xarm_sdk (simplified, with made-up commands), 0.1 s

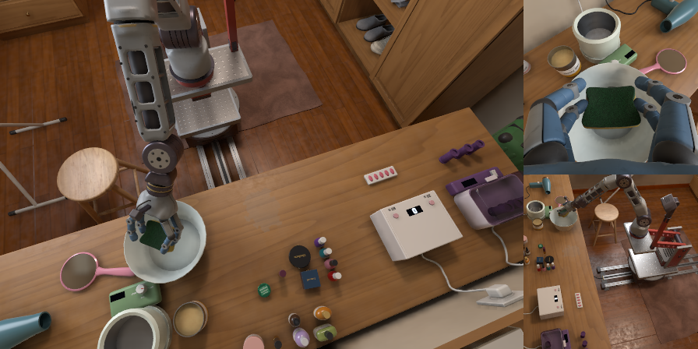R 939 -240 176, 53 -45 -72, -65 -76 0, 70, tips 18 -43 147, 18 43 147, -18 43 147, -18 -44 146. Base. Camera 1135 -15 892, -36 14 -92, 33 94 1
arm.set_servo_cartesian([939.4, -239.6, 176.4, -179.7, -44.3, -40.9])
arm.set_gripper_position(469)
arm.move_thumb(18.4, -42.9, 146.7)
arm.move_index(18.4, 42.6, 146.7)
arm.move_middle(-18.4, 43.1, 146.6)
arm.move_ring(-18.4, -43.6, 146.4)
base.move(0.0, 0.0, 0.0)

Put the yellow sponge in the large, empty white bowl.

arm.set_servo_cartesian([939.4, -239.6, 175.4, -179.7, -44.3, -40.9])
arm.move_thumb(18.4, -43.0, 146.7)
arm.move_index(18.4, 43.1, 145.8)
arm.move_middle(-18.4, 37.5, 146.4)
arm.move_ring(-18.4, -37.8, 146.0)
base.move(0.1, 0.0, 0.0)
